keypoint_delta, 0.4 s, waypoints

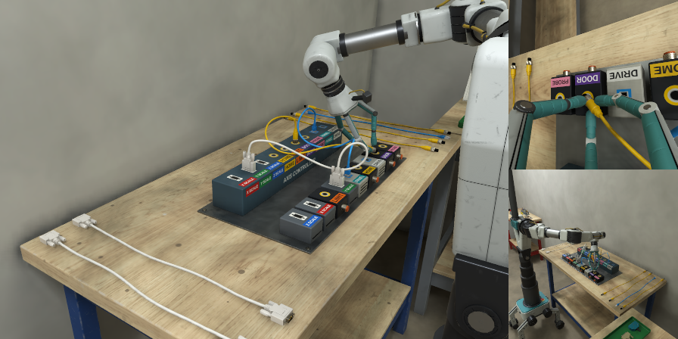R 316 465 1186, 53 83 16, -79 56 -26, 15, tips 0 -19 200, 11 2 201, -11 2 200. Base. Camera 532, 0 41 91, 100 0 0

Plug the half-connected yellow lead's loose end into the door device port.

R509479503473520491495500498t500500500i485498496m515498495 B500500500
